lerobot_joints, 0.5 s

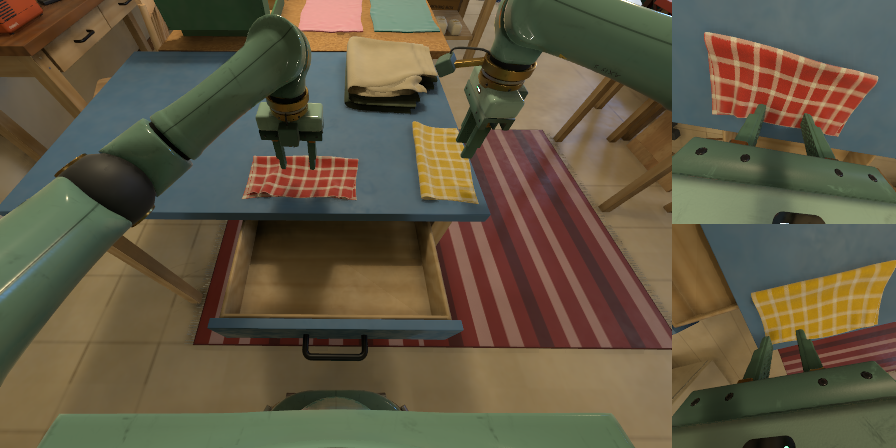R joints 103 41 -85 84 127 -114 -6, 592 -249 892, 0 0 -100, 100 -6 0, 34. L joints 81 11 -58 72 111 -136 100, 598 79 841, -1 0 -100, -3 -100 0, 50. Torso joints 211. Base. Head 0 57. Camera 194 0 1230, 54 0 -84, 0 -100 0
{"right_j1.pos": 102.7, "right_j2.pos": 41.0, "right_j3.pos": -85.4, "right_j4.pos": 84.0, "right_j5.pos": 126.7, "right_j6.pos": -114.5, "right_j7.pos": -5.9, "right_grip.pos": 31, "left_j1.pos": 81.3, "left_j2.pos": 11.1, "left_j3.pos": -58.2, "left_j4.pos": 72.3, "left_j5.pos": 110.7, "left_j6.pos": -136.4, "left_j7.pos": 99.8, "left_grip.pos": 45, "t1.pos": 210.7, "forward.pos": 0.0, "left.pos": 0.0, "turn_left.pos": 0.0, "pan.pos": -0.1, "tilt.pos": 57.2}

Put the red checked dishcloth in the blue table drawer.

{"right_j1.pos": 102.6, "right_j2.pos": 41.0, "right_j3.pos": -85.4, "right_j4.pos": 84.0, "right_j5.pos": 126.7, "right_j6.pos": -114.4, "right_j7.pos": -5.9, "right_grip.pos": 31, "left_j1.pos": 76.7, "left_j2.pos": 7.7, "left_j3.pos": -54.8, "left_j4.pos": 66.6, "left_j5.pos": 99.2, "left_j6.pos": -131.1, "left_j7.pos": 90.4, "left_grip.pos": 45, "t1.pos": 211.0, "forward.pos": 0.2, "left.pos": -0.1, "turn_left.pos": 0.0, "pan.pos": -0.1, "tilt.pos": 57.2}
